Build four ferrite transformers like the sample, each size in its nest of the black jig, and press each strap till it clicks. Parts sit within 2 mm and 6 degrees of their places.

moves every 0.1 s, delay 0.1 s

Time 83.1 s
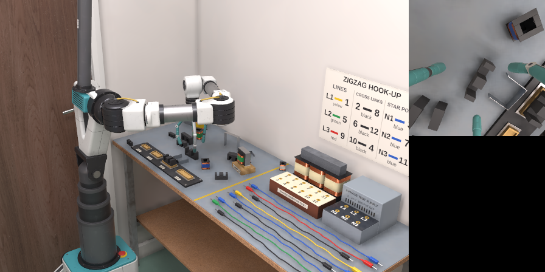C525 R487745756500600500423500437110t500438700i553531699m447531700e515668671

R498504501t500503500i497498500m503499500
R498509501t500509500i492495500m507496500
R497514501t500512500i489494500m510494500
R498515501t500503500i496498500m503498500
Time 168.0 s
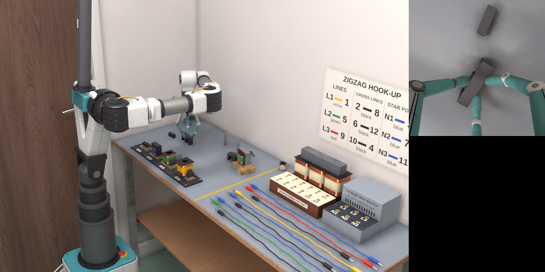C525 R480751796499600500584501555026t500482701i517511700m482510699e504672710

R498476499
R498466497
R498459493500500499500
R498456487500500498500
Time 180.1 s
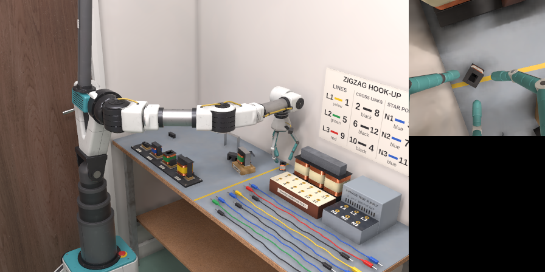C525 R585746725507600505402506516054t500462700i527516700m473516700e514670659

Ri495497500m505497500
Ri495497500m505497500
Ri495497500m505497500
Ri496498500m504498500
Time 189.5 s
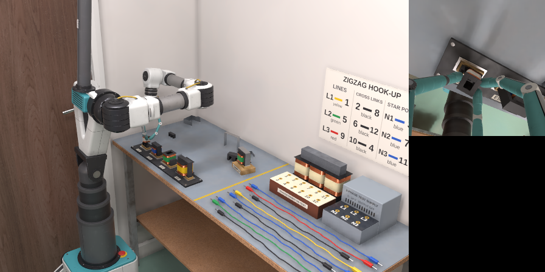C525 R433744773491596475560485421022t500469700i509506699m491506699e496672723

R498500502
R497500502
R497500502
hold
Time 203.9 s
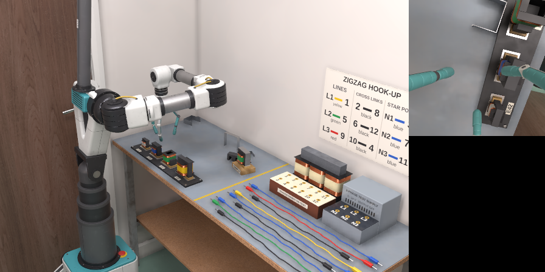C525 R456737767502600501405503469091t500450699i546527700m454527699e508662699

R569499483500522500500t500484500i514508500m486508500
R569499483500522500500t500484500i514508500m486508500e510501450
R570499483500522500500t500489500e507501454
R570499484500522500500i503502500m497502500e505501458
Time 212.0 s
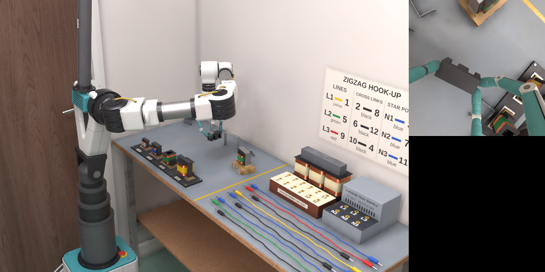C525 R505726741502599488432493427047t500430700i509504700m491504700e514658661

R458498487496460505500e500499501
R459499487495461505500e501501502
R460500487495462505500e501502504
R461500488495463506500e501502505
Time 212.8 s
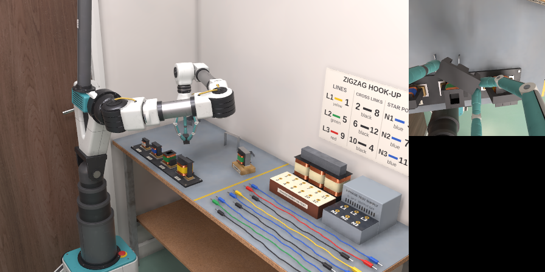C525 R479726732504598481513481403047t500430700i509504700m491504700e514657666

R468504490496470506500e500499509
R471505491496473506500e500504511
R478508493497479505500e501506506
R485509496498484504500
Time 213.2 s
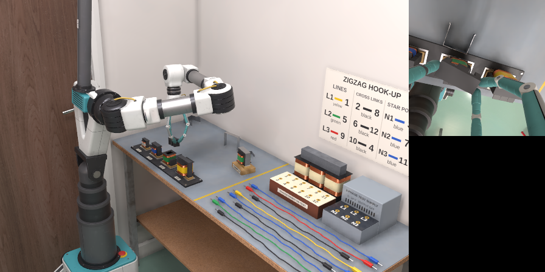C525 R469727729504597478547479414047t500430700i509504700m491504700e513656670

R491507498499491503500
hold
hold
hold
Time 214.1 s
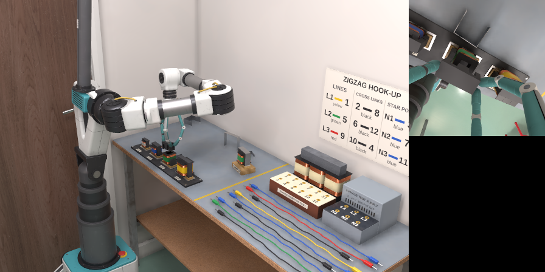C525 R465731727504597477559479422047t500430700i509504700m491504700e514658672

R499505500
R499504500
hold
R499502500
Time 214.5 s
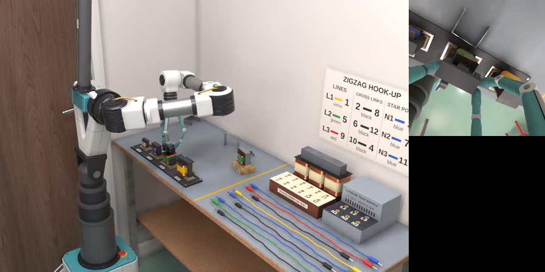C525 R466733727503597476559478422047t500430700i509504700m491504700e514659672

hold
R499500499
hold
R500499499
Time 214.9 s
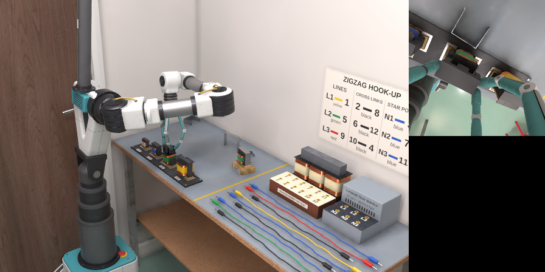C525 R466734727503597476559478422047t500430700i509504700m491504700e514660672

R500499499
hold
R499499500
R499499501
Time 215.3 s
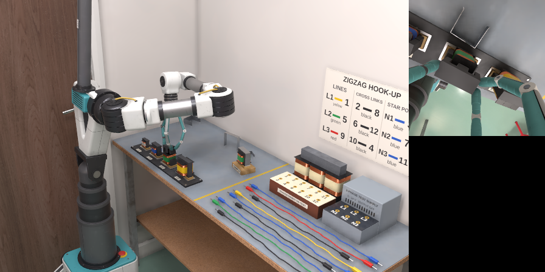C525 R466734726503597476559479422047t500430699i509504700m491504700e514660671

R500499502
R500499501501500500500
R500501498507500501500
R500504494513500502500
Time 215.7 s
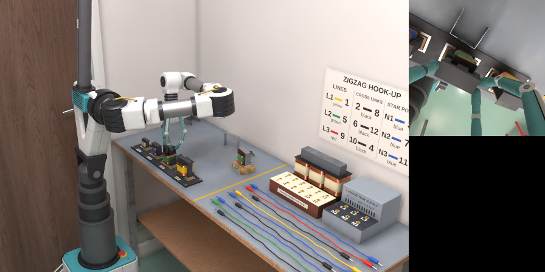C525 R466734727503597476559479422047t500430699i509504700m491504699e514660671

R500506490518501503500
R500507489519501503500
R499507493515501503500
R498508496
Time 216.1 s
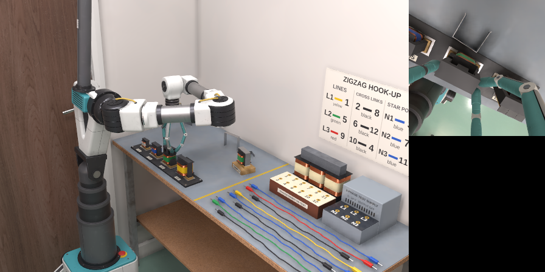C525 R467737725500600495559496419047t500430699i509504700m491504699e514663656

R498508499
R498508501
R498507501
R497506500
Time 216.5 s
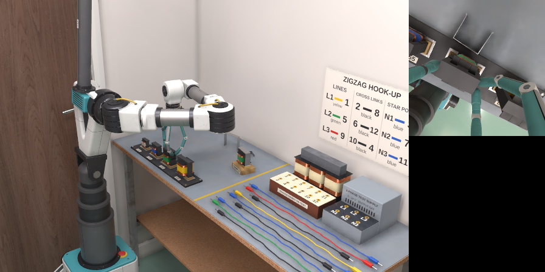C525 R466740725499600500558501419047t500430699i509504700m491504700e513666650

hold
R498501500
hold
hold
hold
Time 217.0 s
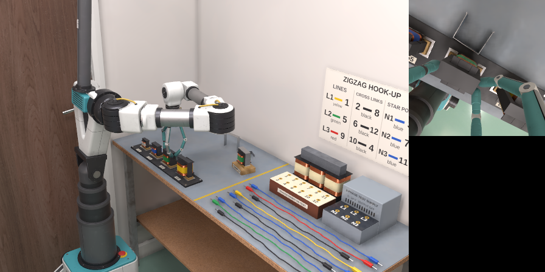C525 R466742725499600500558501419047t500430699i509504700m491504699e513667650

hold
R499500500
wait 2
Rt500506501i501502500m499501500
R499499500t500502500i500501500m500501500
R499498500t500499500i500499500
R499496500t500498500i501499500m499499500
R499489500t500498500i502500500m498500500
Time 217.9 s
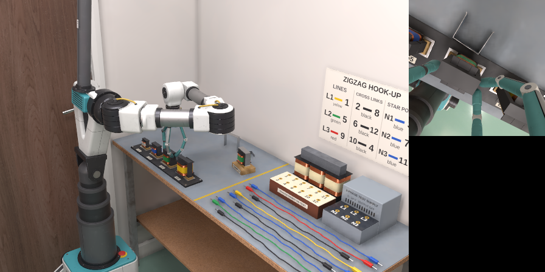C525 R466742724499600500558501419049t500429699i509505700m491506700e513667649

R499482502500501499500t500498500i503501500m497500500
R499478512501504499500t500495500i506503500m494503500e500487507
R500477524501508500500t500490500i515509500m485509500e501485518
R501482537502511500500t500486500i522514500m478514500
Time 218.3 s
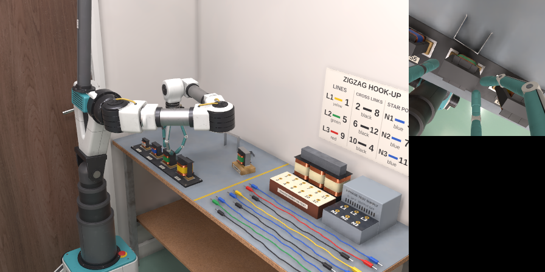C525 R467737725499600500557501418056t500426700i513506700m487506700e513665650

R502486546502513501500t500484500i527517500m473517500
R503491553503515500500t500487500i529517500m471517500
R503494558503516501500i529517500m471517500
R503496562504518501500t500498500i520511499
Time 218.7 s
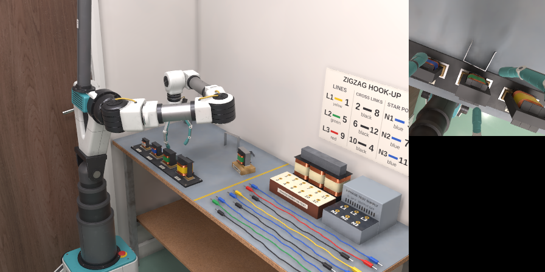C525 R468733739499600502545503411119t500405700i545526700m455526700e514661662

R504497565504518501500
R504498567504519501500m497502499
R504499568504519501500
R504499568505520501500e491499545
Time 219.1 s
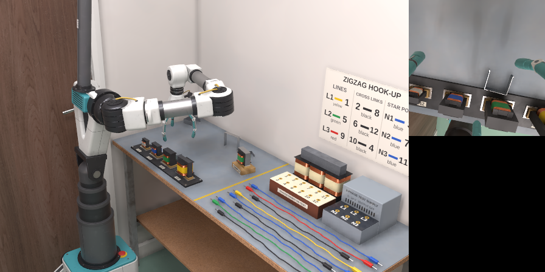C525 R470732763498600507523507403151t500403700i565537699m436537700e513661683

R504499568505520501500
R504499568505519502500t500502500
R504499569505519502500t500503500
R504499569505519502500t500504500
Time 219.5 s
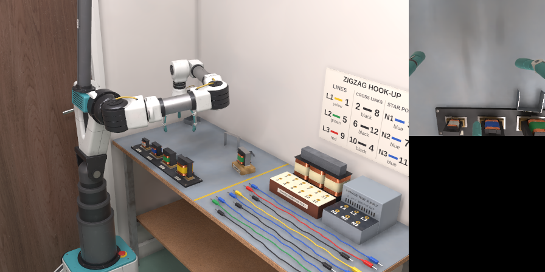C525 R471732786498599511501511401150t500405700i565537699m435537699e508661699

R504499569504519502500t500504500
R504499568504520503500t500504500
R504499568504520503500t500504500
R505500567505519503500t500503500
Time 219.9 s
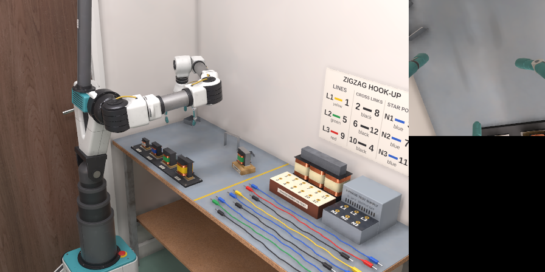C525 R473732809497599515479515403146t500411700i565537699m435537699e501663715

R504501566505518503500t500503500
R504504563505518503500t500504500
R503507560504517503500t500504500
R503511556504516503500t500504500
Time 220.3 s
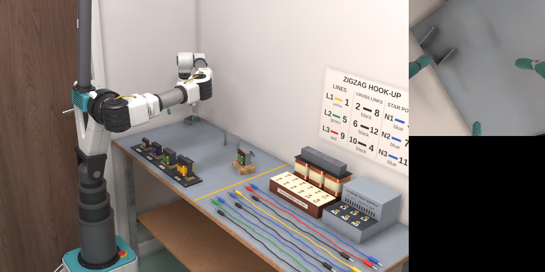C525 R475732828497598520461517410143t500415700i565537699m435537699e493664726

R503516551504515503500t500504500
R502523542504514502500t500504500
R502528532503513502500t500504500
R501528521503510502500t500504500
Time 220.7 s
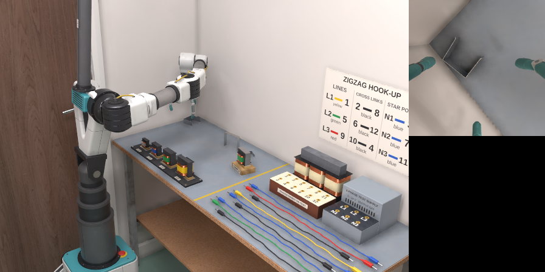C525 R476737846497597523445518419140t500421700i565537699m435537699e481669739

R500525511502508501500t500503500
R499516504
R499508501
hold
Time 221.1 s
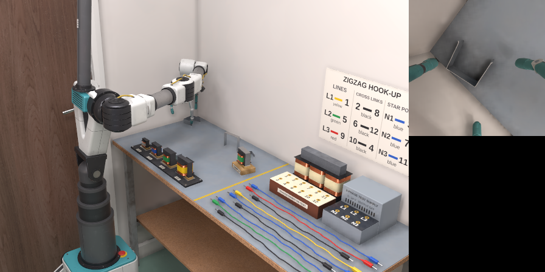C525 R477746851497597526437518425137t500425700i565537699m435537699e476674743

hold
hold
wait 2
R499499498
hold
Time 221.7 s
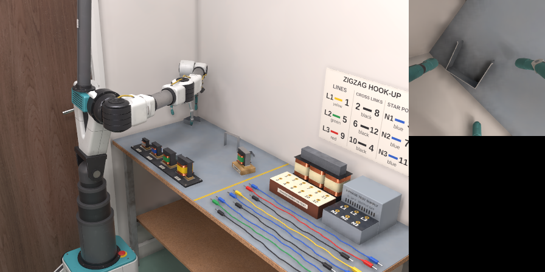C525 R477747852498597526436519425137t500425700i565537699m435537699e476674743

R499498498
hold
hold
hold
R499500500t500502500i497499500m503498500
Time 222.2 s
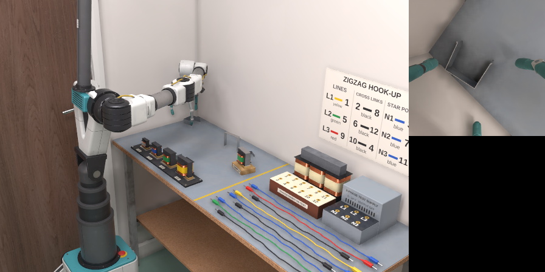C525 R477747851498597526436519425137t500425700i565537699m435537699e476674743

R498502500t500507500i492496500m508496500
R498503500t500511500i489494500m511494500
R498504499t500511500i489494500m511494500
R498504499t500511500i489494500m511493500
R498505499t500511499i489494500m511494500
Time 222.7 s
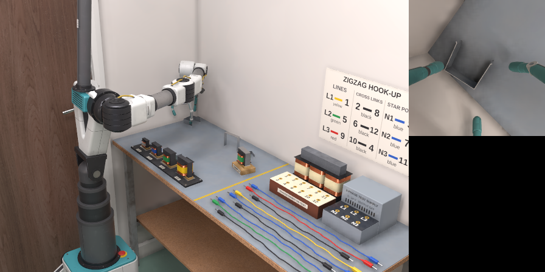C525 R477748851498597526436519425112t500436700i553531699m447531699e476674743

R498506500500500501500t500511499i489494500m511494500
R498506500t500512500i489494500m511494500
R498505500t500512500i490494500m510494500
R498505500t500512500i490494500m510494500
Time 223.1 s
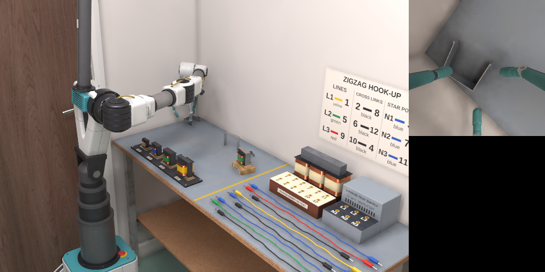C525 R477750851497597526436518425080t500452699i539523699m461523699e476676743

R499504499t500512500i490494500m510494500
R499504499t500511500i490494500m510494500
R499504499t500511500i490494500m510494500
R499504499t500511500i490494500m510494500
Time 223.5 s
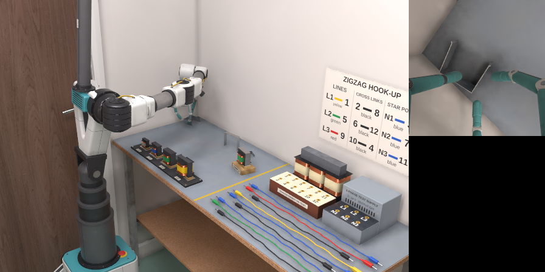C525 R477752851497597526436518425049t500468699i526515699m474515699e476677743

R499504500t500511500i491495500m509495500
R499504500t500504500i496498500m504497500
R498504500t500504500i497498500m503498500
R498503499t500503499i496498499m504498499
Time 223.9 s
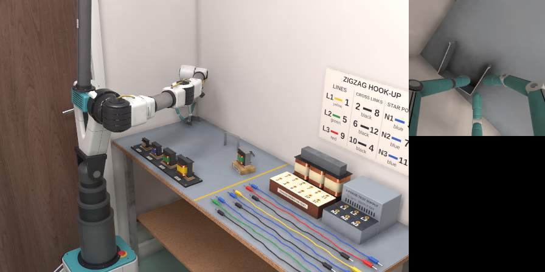C525 R477753851497597526436518425023t500481699i515509699m485509699e476678743

Rt500505499i493496498m507496498
R499500499t500499500i500499500m501500500
Rt500503500i497498499m503498499
Rt500500501i504502501m496502501
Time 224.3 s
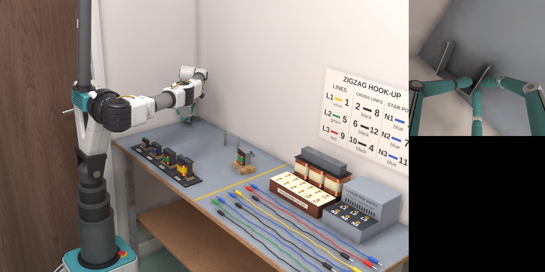C525 R477754851497597526436518425015t500484699i511506698m489506698e476678743

Rt500500501i503502501
hold
Rt500503500i498499501m502499501
Ri498499501m502499501
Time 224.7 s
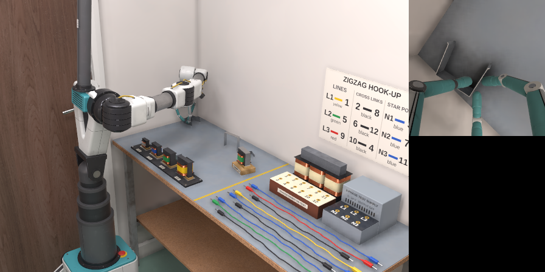C525 R477754851497597526436518425018t500484700i513508699m487508699e476678743

Rt500504499
Rt500504499i497499500m502499500
Rt500504499i497498500m503498500
Rt500503500i497498500
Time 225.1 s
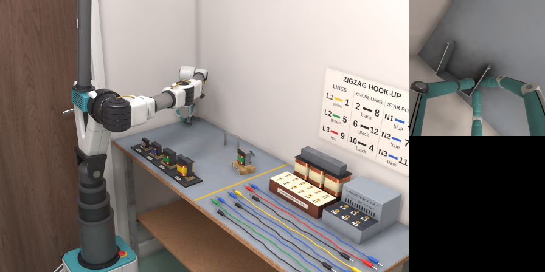C525 R477754851497597526436518425010t500490699i510506700m489506700e476678743

Rt500503500m502499500
Rt500503499
Rt500505499i498499499
Ri498498499
Rt500504499i498497499m502498499
Ri498496499m503496499
hold
Ri498496499m502496499
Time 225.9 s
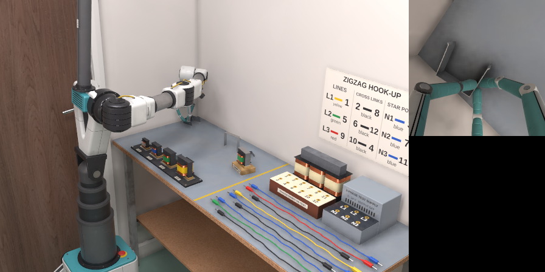C525 R477754851497597526436518425004t500494699i508505700m492505700e476678743

hold
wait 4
R499498497500501500500
R499498494500503500500
R499497492500505499500
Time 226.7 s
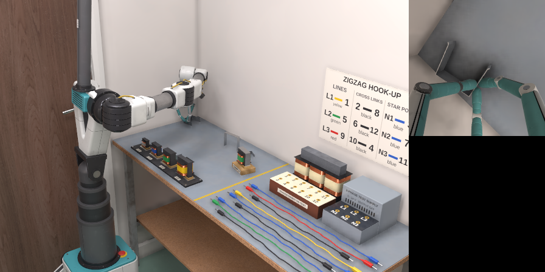C525 R477754851497597526436518425004t500493699i508505700m492504700e476678743

R500497491500506499500
R500497489500507500500
R500497487500508500500
R500498486500509500500
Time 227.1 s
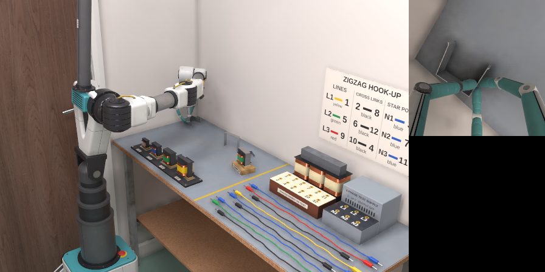C525 R477754849499597526432518429004t500493699i508505700m492504700e479677740

R499498486500511500500
R499498485500512500500
R499498484500512500500
R500499483500512500500
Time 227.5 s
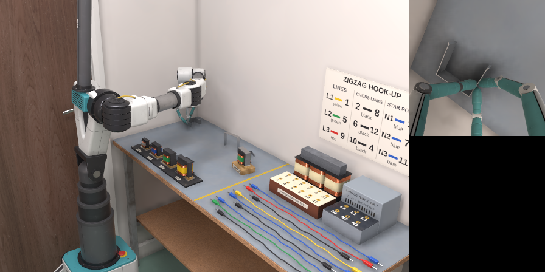C525 R477753844502596526424518438004t500493699i508505700m492504700e484676736

R500499483500512500500
R500499483500512500500
R499499483499512500500
R500499483499512500500
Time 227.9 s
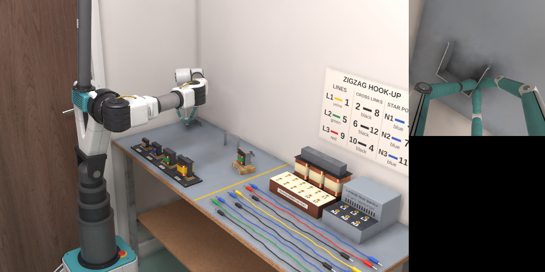C525 R478753838506596526415519451004t500493699i508505700m492504700e489673731

R499499483499512500500
R500499483500512500500
R500499483500513500500
R499499484500513500500
